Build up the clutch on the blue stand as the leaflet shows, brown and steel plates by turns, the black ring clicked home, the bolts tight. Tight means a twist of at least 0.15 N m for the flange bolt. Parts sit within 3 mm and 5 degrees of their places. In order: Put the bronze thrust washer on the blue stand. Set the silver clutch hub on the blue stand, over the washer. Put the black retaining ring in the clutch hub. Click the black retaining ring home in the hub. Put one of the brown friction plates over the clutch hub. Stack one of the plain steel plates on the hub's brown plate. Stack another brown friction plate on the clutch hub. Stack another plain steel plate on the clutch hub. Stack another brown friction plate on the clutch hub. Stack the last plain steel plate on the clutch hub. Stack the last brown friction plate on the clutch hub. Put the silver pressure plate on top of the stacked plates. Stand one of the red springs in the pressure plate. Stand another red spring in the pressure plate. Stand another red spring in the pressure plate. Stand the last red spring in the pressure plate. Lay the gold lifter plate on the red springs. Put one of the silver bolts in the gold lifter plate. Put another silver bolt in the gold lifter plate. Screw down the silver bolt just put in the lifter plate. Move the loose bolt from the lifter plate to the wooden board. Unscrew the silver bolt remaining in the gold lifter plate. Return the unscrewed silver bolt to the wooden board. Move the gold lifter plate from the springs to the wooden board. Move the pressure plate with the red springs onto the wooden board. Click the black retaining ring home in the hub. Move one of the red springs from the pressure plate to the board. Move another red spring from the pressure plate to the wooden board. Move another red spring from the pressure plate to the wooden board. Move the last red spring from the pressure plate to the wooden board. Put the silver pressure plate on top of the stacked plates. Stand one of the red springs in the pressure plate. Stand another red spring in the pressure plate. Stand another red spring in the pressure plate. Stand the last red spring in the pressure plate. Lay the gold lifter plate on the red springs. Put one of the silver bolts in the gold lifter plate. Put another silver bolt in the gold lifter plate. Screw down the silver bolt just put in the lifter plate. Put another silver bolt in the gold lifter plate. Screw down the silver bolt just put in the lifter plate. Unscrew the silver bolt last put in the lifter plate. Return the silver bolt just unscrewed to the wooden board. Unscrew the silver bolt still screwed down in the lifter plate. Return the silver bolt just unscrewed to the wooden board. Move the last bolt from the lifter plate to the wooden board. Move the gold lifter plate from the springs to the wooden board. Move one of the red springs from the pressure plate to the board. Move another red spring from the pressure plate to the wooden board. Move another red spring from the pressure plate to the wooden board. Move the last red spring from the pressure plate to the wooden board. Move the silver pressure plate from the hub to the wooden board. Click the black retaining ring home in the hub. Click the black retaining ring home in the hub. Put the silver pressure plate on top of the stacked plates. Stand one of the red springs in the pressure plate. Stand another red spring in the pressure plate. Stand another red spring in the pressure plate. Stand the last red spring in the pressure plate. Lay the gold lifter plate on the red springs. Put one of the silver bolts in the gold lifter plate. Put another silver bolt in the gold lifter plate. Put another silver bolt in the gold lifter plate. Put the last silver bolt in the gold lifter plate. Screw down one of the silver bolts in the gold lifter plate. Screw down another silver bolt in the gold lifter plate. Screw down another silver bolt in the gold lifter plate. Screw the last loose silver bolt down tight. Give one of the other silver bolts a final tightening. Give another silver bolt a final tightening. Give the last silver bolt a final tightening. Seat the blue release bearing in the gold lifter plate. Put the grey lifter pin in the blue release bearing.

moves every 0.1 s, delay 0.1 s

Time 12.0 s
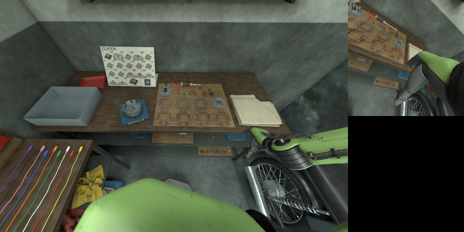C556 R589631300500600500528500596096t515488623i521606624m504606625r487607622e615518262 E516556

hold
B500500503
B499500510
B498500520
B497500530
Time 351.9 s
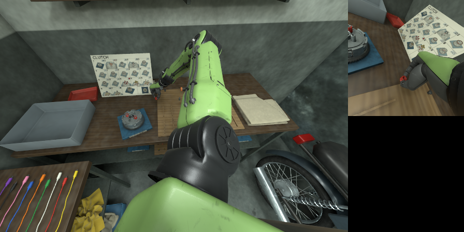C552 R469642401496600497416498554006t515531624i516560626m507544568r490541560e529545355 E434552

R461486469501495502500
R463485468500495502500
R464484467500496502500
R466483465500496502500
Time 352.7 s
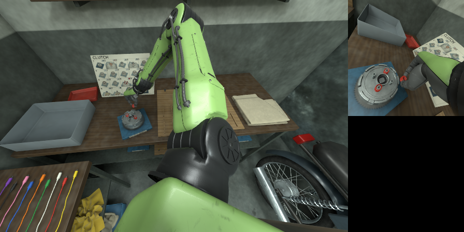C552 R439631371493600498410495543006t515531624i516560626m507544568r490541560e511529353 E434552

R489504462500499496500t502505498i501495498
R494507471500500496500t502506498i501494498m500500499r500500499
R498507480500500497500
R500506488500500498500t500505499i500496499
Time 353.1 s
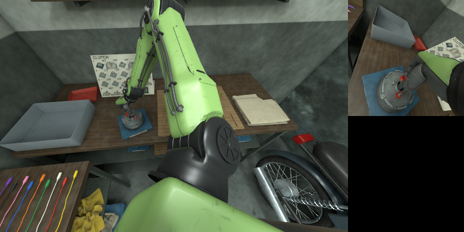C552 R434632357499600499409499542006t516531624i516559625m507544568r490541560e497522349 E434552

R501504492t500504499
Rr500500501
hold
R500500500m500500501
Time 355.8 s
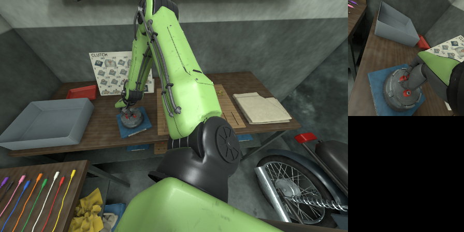C552 R434634354500600499409501541006t515531624i516560626m507544568r490541560e493521347 E434552

R499504500e499504500
R499504500e499504500
R500503500
R500502500
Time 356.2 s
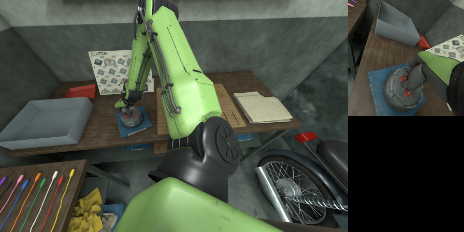C552 R434633354500600499409501541006t515531624i516559626m507544568r490541560e493522347 E434552

R500502500
hold
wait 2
Rt500503500i500498500
Rt500501500i500499500
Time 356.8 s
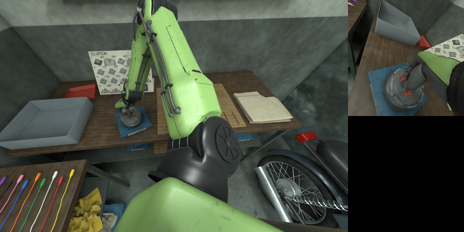C552 R434634354501600499409501541006t515531624i516559626m507544568r490541560e492522347 E434552

Rt500499500i500501500
Rt500497500i500503500
Rt500496500i499504500
hold
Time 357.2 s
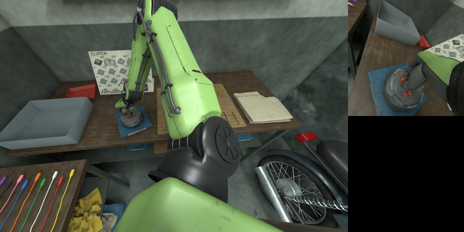C552 R434634354501600499409501541009t515528624i516561626m507544568r490541560e492522347 E434552

Rt500499500i499504500m500500502r500499502
Rt500501500m500499503r500499504
Rm500499503r500499504
Rm500500502r500500503
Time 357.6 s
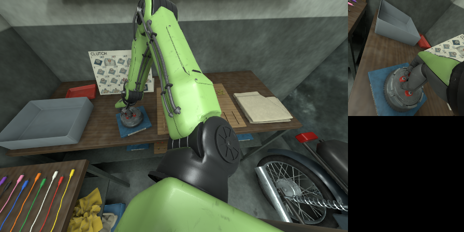C552 R434634354501600499409501541012t515527624i515565626m507543571r490540563e492522347 E434552

Rm499500502r500500502
Rm499500502
Rm500500502
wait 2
R500492499500498503500
R500484500500495505500
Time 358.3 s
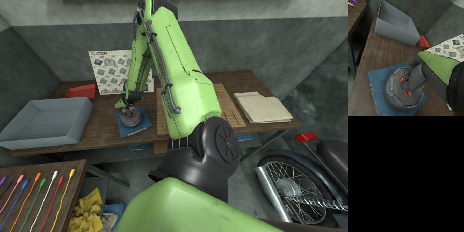C552 R434634354501600499409501541012t515527624i515566626m507543574r490540566e492522347 E434552

R501482500500495505500
R501485500500495505500
R500489500500497503500
R500494500500498502500
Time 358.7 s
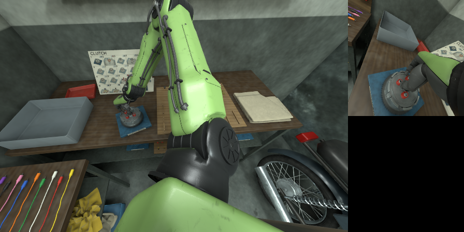C552 R434627354493600499406494535012t515527624i515566626m507543574r490540566e503521349 E434552

R500497499
hold
hold
hold
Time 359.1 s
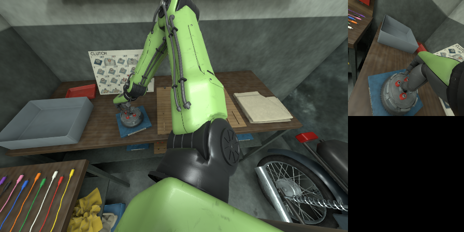C552 R434625354492600499406493533012t515527624i515566626m507543574r490540566e506521350 E434552

B500500496
B500500482
R501501500 B500500464
R502500501500500501500 B500500448
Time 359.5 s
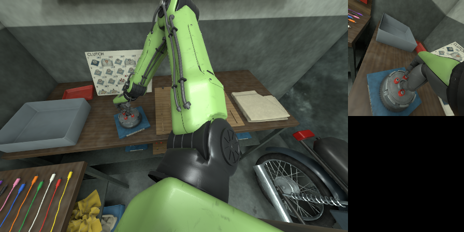C552 R434625354492600499406493533012t515527624i515566626m507543574r490540566e505521350 E434552

R502500501 B500500439
B500500438
B500500444
B500500456
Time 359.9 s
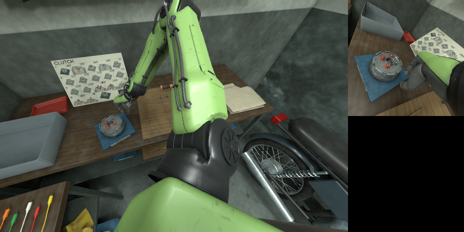C552 R434625354491600499406492533012t515527624i515566626m507543574r490540566e504522350 E434552

B500500473
B503500491
R498500499 B513500501
B527500504
